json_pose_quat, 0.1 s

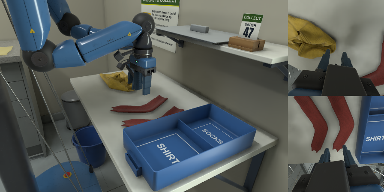R 386 -264 957, 0 0 -100, 12 -99 0, 41. L 458 -22 872, -1 30 -95, 4 -95 -30, 37. Base. Camera 73 -860 1257, 43 79 -44, 88 -47 1
{"right": {"position": [0.386, -0.264, 0.957], "rotation": [0.001, -0.998, -0.061, 0.002], "gripper": 0.041}, "left": {"position": [0.458, -0.022, 0.872], "rotation": [0.154, -0.988, -0.020, 0.002], "gripper": 0.037}, "base": [0.000, 0.000, 0.000]}

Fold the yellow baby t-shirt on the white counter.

{"right": {"position": [0.386, -0.263, 0.957]}, "left": {"position": [0.453, -0.017, 0.888], "rotation": [0.121, -0.992, -0.020, 0.000], "gripper": 0.043}}
